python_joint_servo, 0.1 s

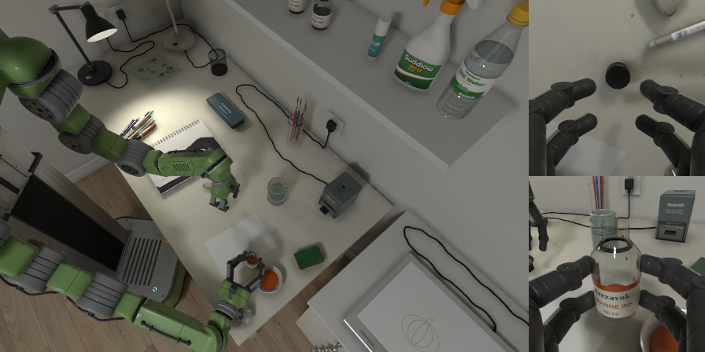R joints 15 16 33 31 114 -102 22, 634 -90 94, 32 93 -15, 94 -33 -2, 34, tips 18 -25 145, 18 25 146, -18 25 146, -18 -25 146. L joints -8 -2 48 67 119 149 15, 511 134 49, 0 0 -100, 39 92 0, 38, tips 18 27 146, 18 -26 146, -18 -26 146, -18 26 146. Torso joints 628. Camera 707 -339 1081, -6 49 -87, 99 10 -1
right.servo_j([0.263, 0.271, 0.570, 0.539, 1.990, -1.777, 0.385])
right.gripper.move(0.034)
right.move_thumb(0.018, -0.025, 0.145)
right.move_index(0.018, 0.025, 0.146)
right.move_middle(-0.018, 0.025, 0.146)
right.move_ring(-0.018, -0.025, 0.146)
left.servo_j([-0.147, -0.041, 0.840, 1.176, 2.077, 2.598, 0.254])
left.gripper.move(0.038)
left.move_thumb(0.018, 0.027, 0.146)
left.move_index(0.018, -0.026, 0.146)
left.move_middle(-0.018, -0.026, 0.146)
left.move_ring(-0.018, 0.026, 0.146)
torso.move(0.628)

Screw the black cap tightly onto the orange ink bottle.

right.servo_j([0.203, 0.226, 0.594, 0.569, 1.983, -1.758, 0.389])
right.gripper.move(0.020)
right.move_thumb(0.018, 0.009, 0.129)
right.move_index(0.018, -0.022, 0.118)
right.move_middle(-0.018, -0.022, 0.118)
right.move_ring(-0.018, 0.022, 0.119)
left.servo_j([-0.144, -0.025, 0.758, 1.214, 2.143, 2.523, 0.314])
left.gripper.move(0.024)
left.move_thumb(0.018, 0.018, 0.144)
left.move_index(0.018, -0.014, 0.143)
left.move_middle(-0.018, -0.014, 0.143)
left.move_ring(-0.018, 0.014, 0.143)
